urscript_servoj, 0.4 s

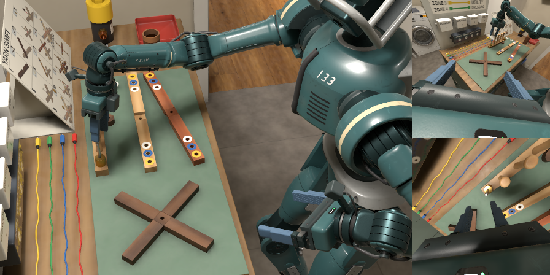R joints 69 13 -41 62 -130 104 59, 616 -134 161, 13 12 -98, -46 -87 -17, 41. L joints -41 51 79 132 125 -74 142, 297 346 330, 64 -66 -39, -75 -66 -11, 110. Torso joints 438. Base. Camera 582 1043 1221, -14 -71 -69, -98 20 0
servoj([1.2003, 0.2322, -0.7215, 1.0850, -2.2668, 1.8121, 1.0311]) # right
rq_move(159) # right
servoj([-0.7109, 0.8932, 1.3813, 2.3047, 2.1866, -1.2981, 2.4783]) # left
rq_move(0) # left
set_torso([0.438])
set_base([0.000, 0.000, 0.0000])

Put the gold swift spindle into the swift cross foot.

servoj([1.2670, 0.1957, -0.7906, 0.9391, -2.2642, 1.8223, 1.2893]) # right
servoj([-0.7114, 0.8901, 1.3776, 2.3050, 2.1851, -1.2974, 2.4741]) # left
set_torso([0.439])
